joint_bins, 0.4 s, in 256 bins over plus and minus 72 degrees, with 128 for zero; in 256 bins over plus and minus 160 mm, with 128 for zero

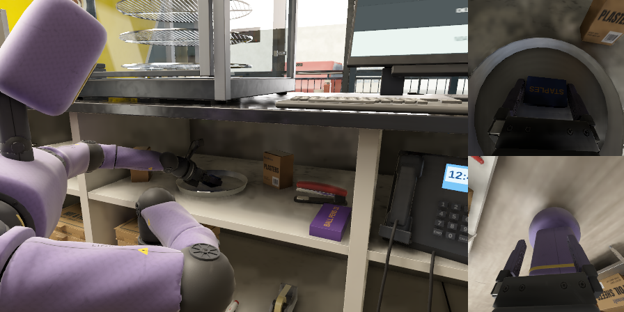R joints 100 14 -89 118 -101 94 -77, 326 27 568, 0 0 -100, 0 -100 0, 68. L joints 93 79 -82 76 -127 21 41, 548 480 630, 83 27 -48, 30 -95 -1, 68. Torso joints 11. Camera 287 -501 959, 32 92 -24, 94 -33 -1

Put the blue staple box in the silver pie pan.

128 128 128 128 128 128 128 255 130 134 130 137 128 133 129 255 128
